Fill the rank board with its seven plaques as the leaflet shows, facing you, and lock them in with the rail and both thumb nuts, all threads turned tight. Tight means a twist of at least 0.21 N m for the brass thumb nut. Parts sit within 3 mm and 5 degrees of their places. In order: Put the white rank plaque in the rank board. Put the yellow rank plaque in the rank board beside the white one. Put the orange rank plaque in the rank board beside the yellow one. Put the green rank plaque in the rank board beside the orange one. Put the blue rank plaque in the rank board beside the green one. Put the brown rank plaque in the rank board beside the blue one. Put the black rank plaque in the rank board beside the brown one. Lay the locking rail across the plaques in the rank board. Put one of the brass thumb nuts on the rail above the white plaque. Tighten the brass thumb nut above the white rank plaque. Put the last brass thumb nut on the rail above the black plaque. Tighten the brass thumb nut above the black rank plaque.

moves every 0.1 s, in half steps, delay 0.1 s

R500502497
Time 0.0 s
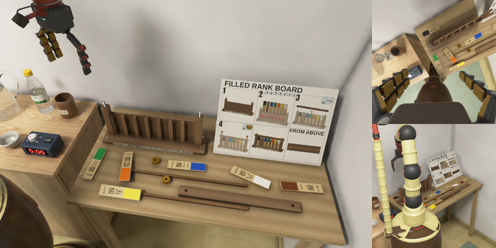C545 R412606411500600500584500445132e355499331

B499498502
B498492505
B496484510
B495476516
B493468521
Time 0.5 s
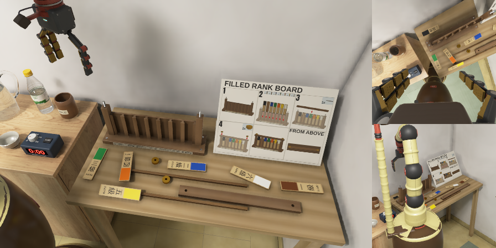C545 R413607410500600500585499447132e357499329

B491461526
B490455530
B490450533
B490445536
B489441539
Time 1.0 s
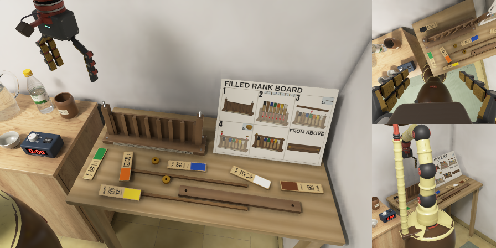C545 R419606400501600500590499456132e370499316

B488439541
B487438541
B487437541
B487439540
B488441539
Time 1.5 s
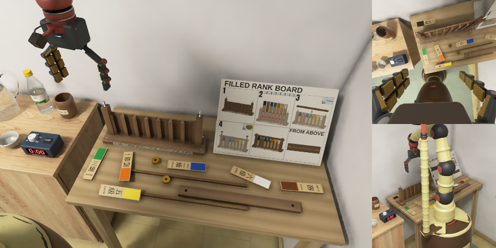C545 R428606388501600500595499470132e393499298

R501504506 B489444537
B490449534
B490454530
B492460526
B493467521
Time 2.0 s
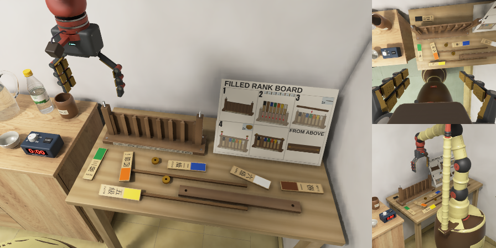C545 R438606381500600500598500482132e415499287

B494475517
B496483512
B498491506
hold
hold
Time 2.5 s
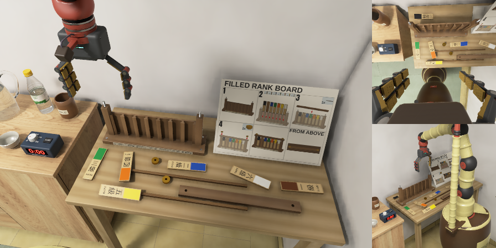C545 R442606377500600500599500487132e425499282

hold
hold
R503500497500500500460
R515500497500504500460
R531502497500508500460
R555510495500514500500
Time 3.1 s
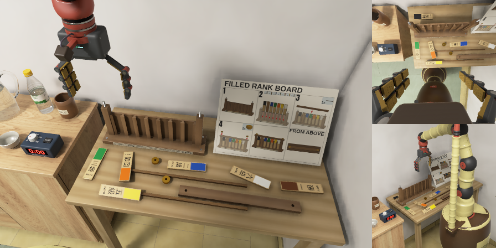C545 R443606377500600500599500486132e425499282

R575520493500520500500
R583530492500528500460
R582536494501534498460
R579540494500536497460
R576540495500536497460
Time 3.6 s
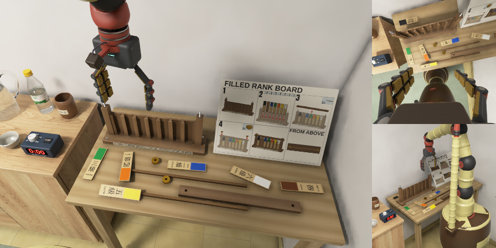C545 R461611377499600500594501465109e430501287

R578542496500536497460
R582546494501538498460
R585550494501538498500
R587550493500538497500
R589554495500538497500
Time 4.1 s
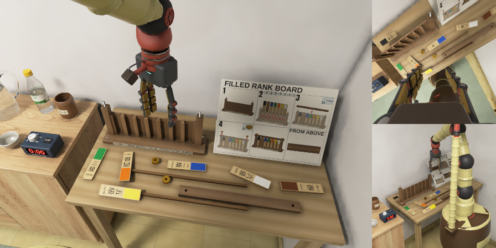C545 R482623376499600500577501436063e439505295

R589556495501538498500
R592558494501538498500
R593558493500536497500
R595558494500536497500
R593558496501536496500
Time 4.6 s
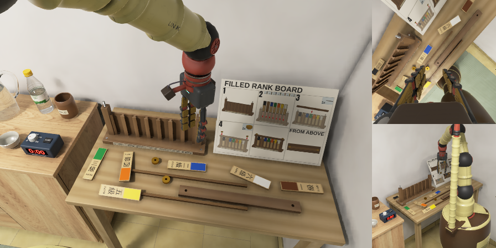C545 R506637375499600500551500414050e454513305

R592560494501534496500
R590562493500534497500
R591562496501534498500
R591562496501534498500
R589562495500534497500
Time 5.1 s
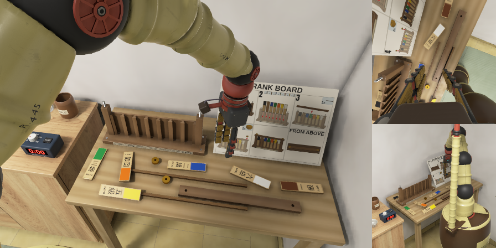C545 R531653374499600499521500402050e471525313

R589564495501534496500
R588564496503534497500
R586564495501534498500
R585566496500536497500
R582568497501538496500
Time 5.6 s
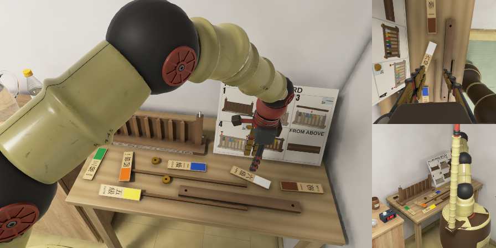C545 R555669373499600500490500401050e489542318

R574568498501538496500
R565566496501536498500
R551564497501528498500
R537556499501520496500
R518540499501512496500
